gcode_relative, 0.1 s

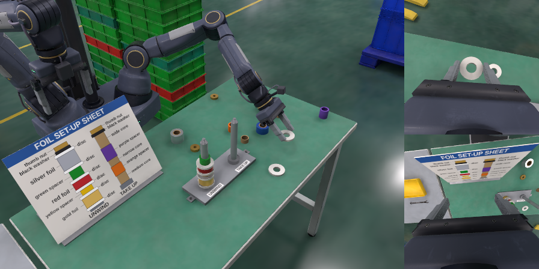R 372 -245 1215, 0 0 -100, 0 100 0, 110. L 699 339 906, 70 8 -71, 12 -99 0, 55. Base. Camera 1154 -540 1699, -55 54 -64, 73 68 -4

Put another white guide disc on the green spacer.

T2 G91 G1 X-3.6 Y-17.0 Z16.1 A0.0 B0.0 C-0.3 S49.1
